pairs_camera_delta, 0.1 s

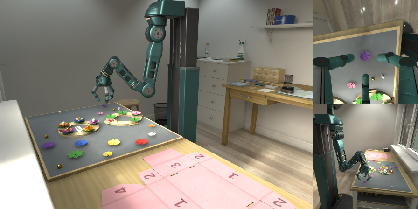R -320 -26 1385, 0 96 27, 100 2 -8, 63, tips 0 -40 146, 35 20 146, -35 20 146. Base. Camera 416, 0 -96 -28

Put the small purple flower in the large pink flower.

position x=+0 y=+4 z=+2 grip=-3 thumb thumb_x=+0 thumb_y=+3 thumb_z=-3 index index_x=-3 index_y=-1 index_z=-4 middle middle_x=+3 middle_y=-1 middle_z=-4 | base forward=+0 left=+0 turn_left=+0.0
